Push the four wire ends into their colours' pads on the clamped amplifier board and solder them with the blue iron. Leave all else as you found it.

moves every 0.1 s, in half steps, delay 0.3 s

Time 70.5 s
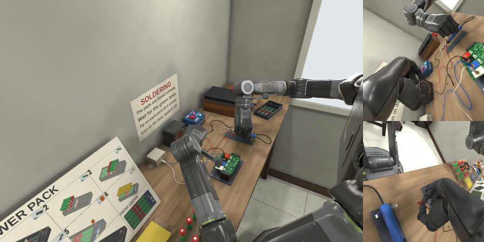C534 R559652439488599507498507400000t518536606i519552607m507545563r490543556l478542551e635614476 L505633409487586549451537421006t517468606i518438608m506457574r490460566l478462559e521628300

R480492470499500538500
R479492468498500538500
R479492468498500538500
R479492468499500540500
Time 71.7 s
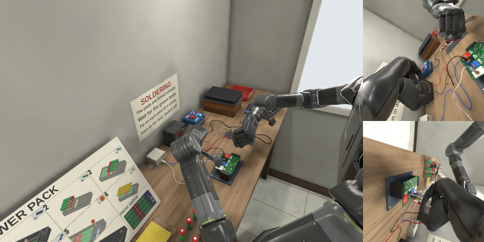C534 R543646422420560505495502400000t518536606i519552607m507545563r490543556l478542551e651627471 L505633409487586549451537421006t517468606i518438608m506457574r490460566l478462559e521628300

R480510500500500524500
hold
R500498500
hold
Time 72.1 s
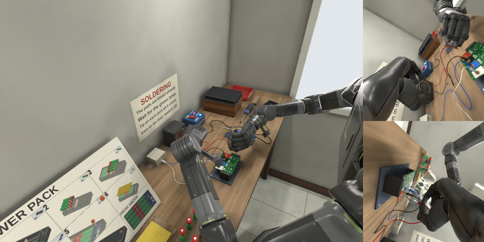C534 R537647419408540504495500400000t518536606i519552607m507545563r490543556l478542551e653633466 L505633409487586549451537421006t517468606i518438608m506457574r490460566l478462559e521628300

hold
R503514497510500502500
R503528497518502505500
R503534497518502505500
R501526497512500503500
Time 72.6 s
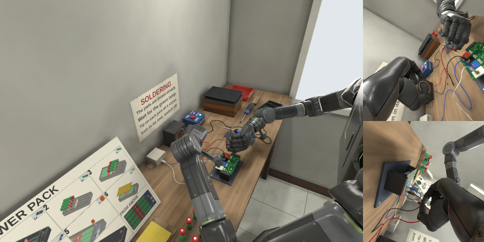C534 R535648419406533505495500400000t518536606i519552607m507545563r490543556l478542551e653634465 L505633409487586549451537421006t517468606i518438608m506457574r490460566l478462559e521628300

R501514497
R502504499
hold
hold
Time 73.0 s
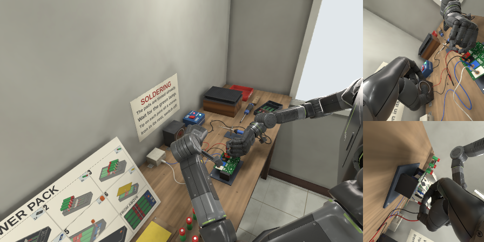C534 R535653419405530509494510401000t518536606i519552607m507545563r490543556l478542551e654635464 L505633409487586549451537421006t517468606i518438608m506457574r490460566l478462559e521628300

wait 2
R500500500
R500504500
R502506499
R502506499
R502506499
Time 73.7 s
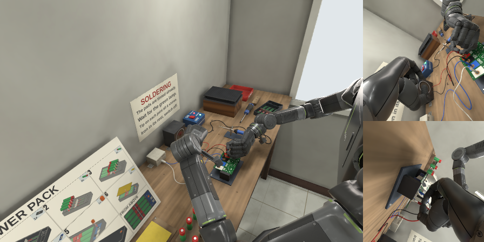C534 R535654419405529509494511401000t518536606i519552607m507545563r490543556l478542551e654635464 L505633409487586549451537421006t517468606i518438608m506457574r490460566l478462559e521628300

R502506499
R502508499t501512494i503489492
Rt501514492i503487490
Rt502516490i503485488
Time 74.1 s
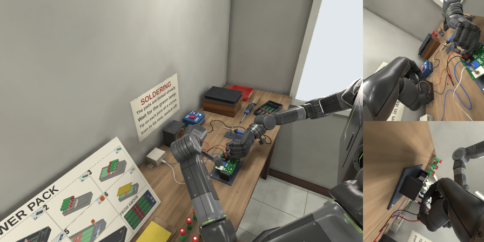C534 R535655419405529509494511401000t518536606i519552607m507545563r490543556l478542551e654636464 L505633409487586549451537421006t517468606i518438608m506457574r490460566l478462559e521628300

Rt503518488i504483486
Rt504520487i505481484
Rt504521486i505480483
R503506501
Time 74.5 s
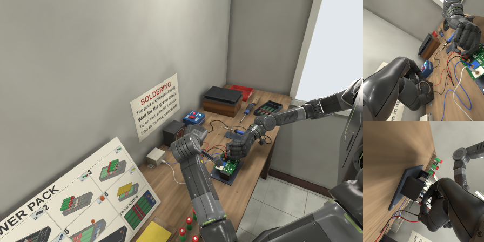C534 R535656419405529509494511401000t516536606i519552607m507545563r490543556l478542551e654636464 L505633409487586549451537421006t517468606i518438608m506457574r490460566l478462559e521628300

R503514503
R503522503
R504526505
R504524505
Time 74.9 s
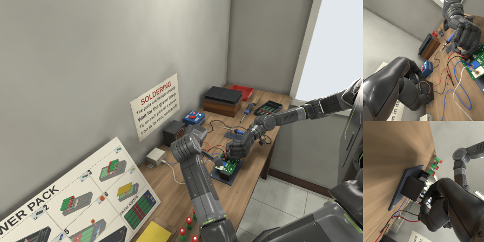C534 R535656419405529509494511401000t516537606i519552608m507545563r490543556l478542551e654636464 L505633409487586549451537421006t517468606i518438608m506457574r490460566l478462559e521628300

hold
Rt506521486i505481484
hold
hold
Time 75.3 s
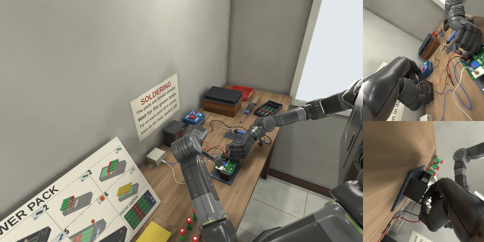C534 R535658419404528509494511401000t515537606i519552608m507545563r490543556l478542551e655636463 L505633409487586549451537421006t517468606i518438608m506457574r490460566l478462559e521628300

R503508501
R502500499t505516490i504484488
R500498500t501506497i501494496
Rt500499500i500501500
hold
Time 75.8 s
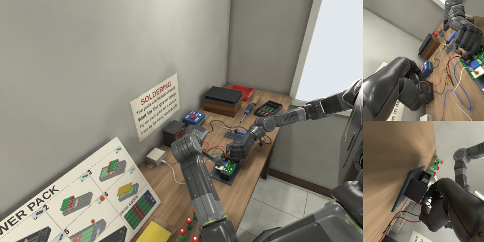C534 R536658419405529509494511401000t514537606i519552608m507545563r490543556l478542551e655636463 L505633409487586549451537421006t517468606i518438608m506457574r490460566l478462559e521628300

Rt500498500i500502500
Rt500497500i500503500
Rt500494500i499507500m500499502r500499501l500499501
Rt502495501i499508500m500499505r500500503
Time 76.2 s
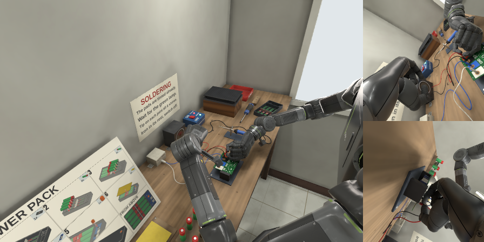C534 R536658419405530509494511401000t514536606i519553608m507545563r490543556l478542551e654636464 L505633409487586549451537421006t517468606i518438608m506457574r490460566l478462559e521628300

Rt503498501m500498507r500499504l501498505
Rm500499507r500498507l501499504
R504496498m500500506
R515490500t501501500r500499504l501499503
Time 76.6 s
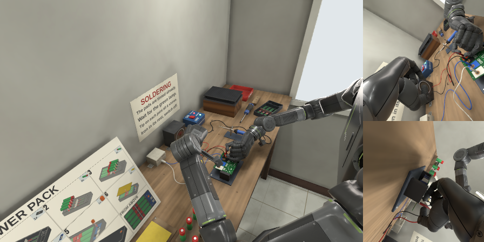C534 R535658419405530509494511401007t515531606i518561608m507544566r490542558l478541552e654636464 L505633409487586549451537421006t517468606i518438608m506457574r490460566l478462559e521628300

R529482500497502497500r500500502l501499503
R534474502492502493500r500500502
R531470506489504485500l500500502
R525466511484504479500
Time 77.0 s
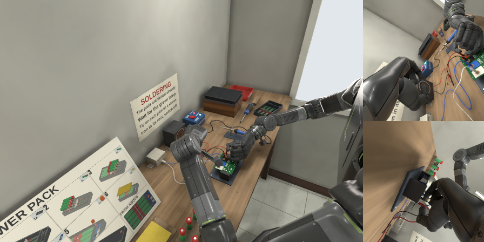C534 R537657419405530509494511401006t517532606i518563608m507543573r490540564l479539557e655636464 L505633409487586549451537421006t517468606i518438608m506457574r490460566l478462559e521628300

R522464514479504472500
R519464518478506471500
R517464519477506469500
R520466524477506469500
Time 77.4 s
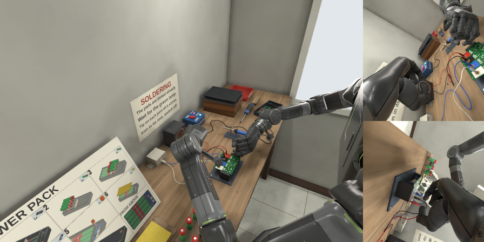C534 R543651421409541508492502400006t518532606i518563608m507543574r490540566l478539559e659632466 L505633409487586549451537421006t517468606i518438608m506457574r490460566l478462559e521628300

R520472530475506470500
R523478536475506470500
R523482540475506470500
R524484544477506469500
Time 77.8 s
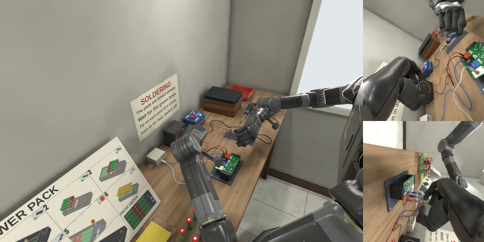C534 R547645425420560503487488402006t518532606i518563608m507543574r490540566l478539559e659626471 L505633409487586549451537421006t517468606i518438608m506457574r490460566l478462559e521628300

R524486544477506469500
R524486544477506469500
R524486544474506468500
R525486546475506470500
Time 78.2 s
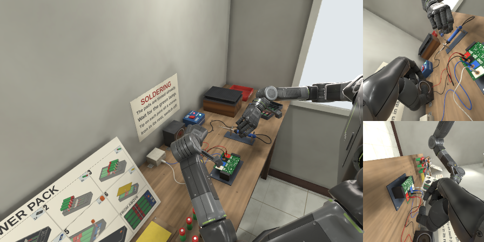C534 R552643433435576495479475405006t518532606i518563608m507543574r490540566l478539559e661620474 L505633409487586549451537421006t517468606i518438608m506457574r490460566l478462559e521628300

R525488546477506469500
R525490546477506469500
R526494548477506469500
R529504549478504471500
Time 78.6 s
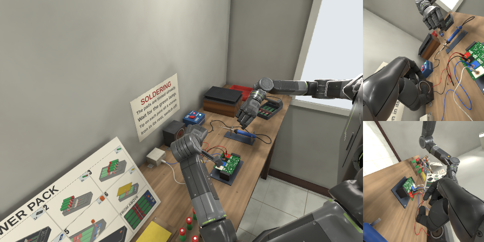C534 R558641442452586483469465412006t518532606i518563608m507543574r490540566l478539559e662617475 L505633409487586549451537421006t517468606i518438608m506457574r490460566l478462559e521628300

R529510550479504472500
R531518554481504473500
R530522552482506475500
R521516532488504483500
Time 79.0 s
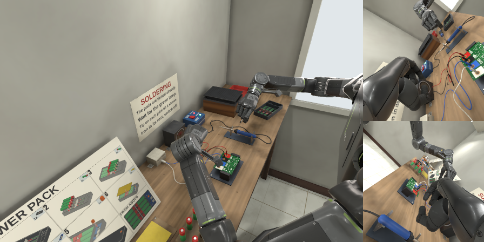C534 R564641451469590470458459419006t518532606i518563608m507543574r490540566l478539559e661614477 L505633409487586549451537421006t517468606i518438608m506457574r490460566l478462559e521628300

hold
R502500499
R501498497
hold
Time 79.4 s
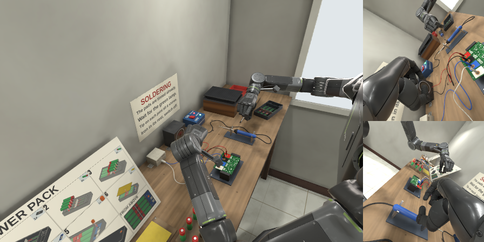C534 R569644459481590461450457425006t518532606i518563608m507543574r490540566l478539559e661614477 L505633409487586549451537421006t517468606i518438608m506457574r490460566l478462559e521628300

Rt500499501i500501502m499500501
Rt500492509i499509511m499501512r500499505l501500502
Rt501480517i498525517m498511533r499501525l502496512
Rt499464516i502536513m498540547r497527550l499510538
Rt500465507i504529504m498559536r498560548l494542546
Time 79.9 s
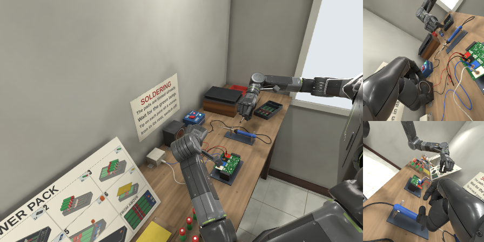C534 R569645459481590461450457425007t518531607i518564610m506543575r490540566l478539559e661614477 L505633409487586549451537421006t517468606i518438608m506457574r490460566l478462559e521628300

Rt497477499i504516498m500550516r499560527l491563529
Ri502506498m500524501r500535506l494551506
Rm500509500r500514498l499528493
Rr500508499l500510495
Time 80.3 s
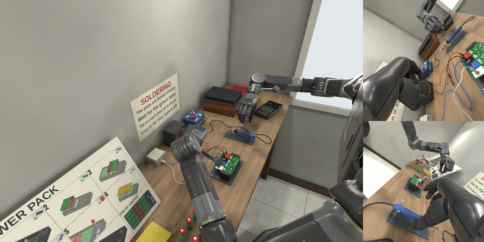C534 R569645459481590461450457425087t517494625i520601625m504590625r487580622l475562607e661614477 L505633409487586549451537421006t517468606i518438608m506457574r490460566l478462559e521628300

Rl500505497
hold
R501500497t500507502i500493502m500497500r500497500l500497502
R501510497t500513502i500487502m500492500r500491500l500491504e500498500
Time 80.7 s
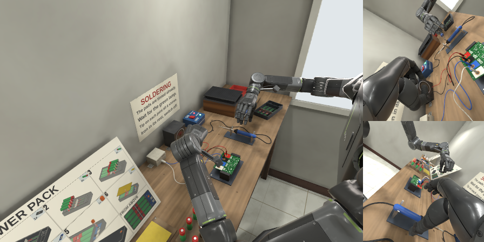C534 R569645459481590461450457425096t515488623i521605624m504606625r488606622l472601604e661614477 L505633409487586549451537421006t517468606i518438608m506457574r490460566l478462559e521628300

R498522496t500515501i500484501m500488500r500489500l500489505e497502499
R498528496t500511500i500489500m500488500r500489500l500489503
R498530495t500508499i500490500m500488500r500489500l500488501
R499530494t500510500i500489500m500488500r500489500l500489500
R499528494t500512500i500489500m500488500r500489500l500497500
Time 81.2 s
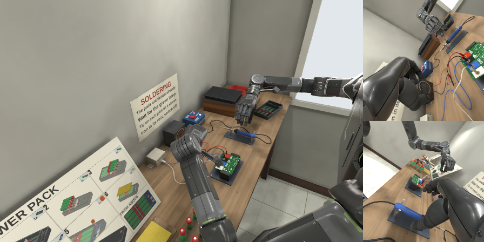C534 R569647459481590461450457425080t515500625i521593626m504599625r488599622l473592608e661614477 L505633409487586549451537421006t517468606i518438608m506457574r490460566l478462559e521628300

R499524494t500511500i500496500m500488500r500488500l500497500
R497522493t500502500i500495500m500495500r500494500
R496520491t500502500m500495500r500495500
R496518491m500499500r500497500
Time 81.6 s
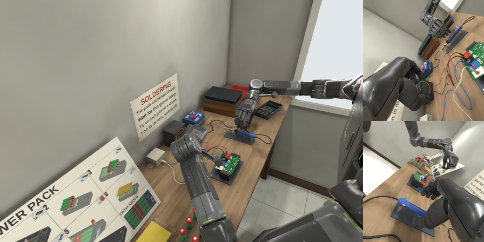C534 R569653458481590461450457425054t515512625i521579626m504583626r488585622l473579609e660617476 L505633409487586549451537421006t517468606i518438608m506457574r490460566l478462559e521628300

R499516492t500510498i500495499m500497499
R499516492t500501500i500499500m500499500
R499510494t500499500i500501500
Rt500497500
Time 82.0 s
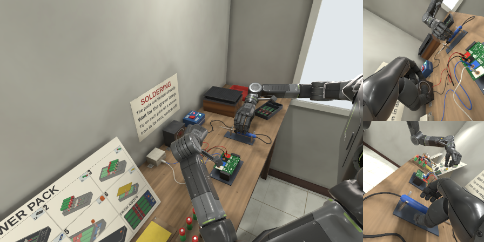C534 R568658457481590461450457425043t515517625i521574626m504576626r488576622l473577609e659619475 L505633409487586549451537421006t517468606i518438608m506457574r490460566l478462559e521628300

Rt500499500
Rt500503500i500497500m500497500r500497500l500498500
Rt500505500i500495500m500495500r500495500l500496500
Ri500495500m500495500r500495500
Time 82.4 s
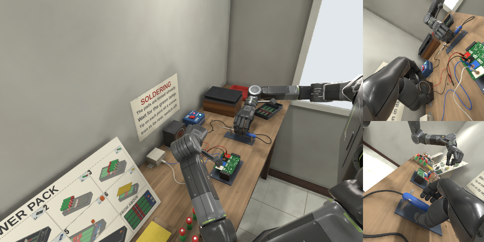C534 R567660456481590461450457425040t515519624i521574625m504575625r488575622l473577609e659620474 L505633409487586549451537421006t517468606i518438608m506457574r490460566l478462559e521628300

Rt500501500i500499500m500499500r500496500l500496500
Rt500505499i500497499m500499499
Rt500501500i500499500m500499500l500499500
Rt500503500i500497500m500498500l500499500
Rt501509498i500494499m500496499
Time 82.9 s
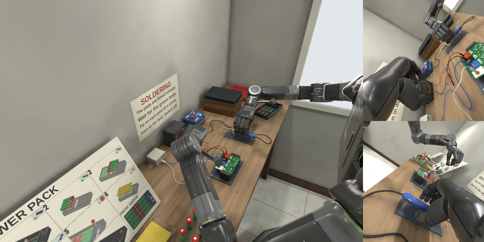C534 R567660456481590461450457425031t515523624i521569625m504570625r488569622l472572609e659620474 L505633409487586549451537421006t517468606i518438608m506457574r490460566l478462559e521628300

Rt500503500i501498500m500497500r500497500l500496500
Rt499502500i501496500m500496500r500495500l500495500
Rt499500502m500496501r500495500l500495500
Rt500501501i500496500m500496500r500494500l500494500
Rt500503500i500496500m500495500r500494500l500494500
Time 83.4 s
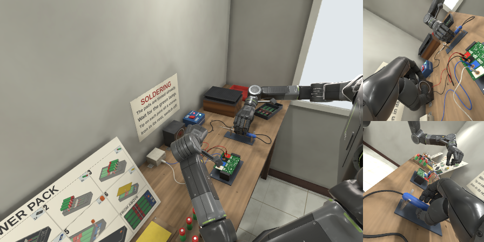C534 R568660456481590461450457425020t516531623i521564625m504566625r488568622l472570609e659620474 L505633409487586549451537421006t517468606i518438608m506457574r490460566l478462559e521628300

Rt500501500i500501500m500495500r500494500l500494500
R501498497m500498500r500500499l500494500
Rt501509498i499496499m500499499r500497499l500497500
Rt502517495i499492498m500497498
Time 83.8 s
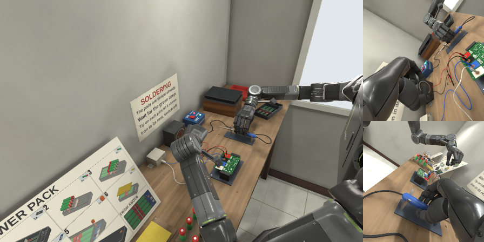C534 R567660456481590461450457425017t515530625i521561625m504562625r488561622l472563610e659620474 L505633409487586549451537421006t517468606i518438608m506457574r490460566l478462559e521628300

Rt502522493i499489497m500495498r500497499
Rt502520493m500495498r500496498l501499499
Rt502520493m500494498l501497499
R502496499
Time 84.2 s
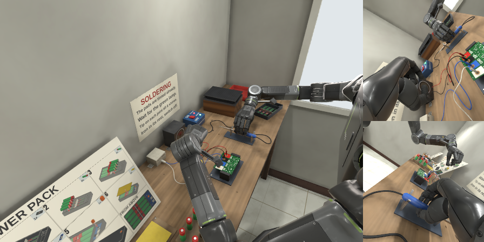C534 R567660456481590461450457425015t515531625i521561625m504561625r488561622l472559610e659620474 L505633409487586549451537421006t517468606i518438608m506457574r490460566l478462559e521628300

R502482499r501497499l500498500
R502466499
R504454498
R506448495t500519493i500488496m501494497
R507442492
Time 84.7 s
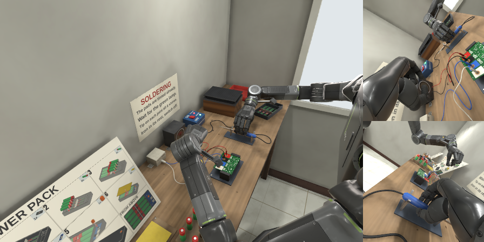C534 R567659456481590461450457425014t515532624i521561625m503561626r487560622l472558609e659620474 L505633409487586549451537421006t517468606i518438608m506457574r490460566l478462559e521628300

R509438491e512472512
R506456495
hold
hold
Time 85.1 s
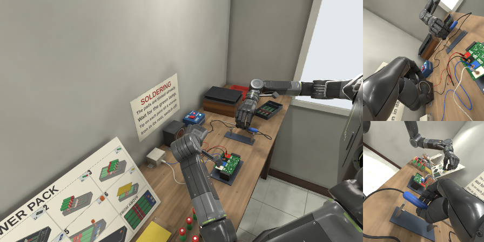C534 R568650456481590461450457425013t516532624i521561625m504560625r488560621l472557609e661617476 L505633409487586549451537421006t517468606i518438608m506457574r490460566l478462559e521628300

R501498497
hold
R511490482498494496500
R528478454495482489500
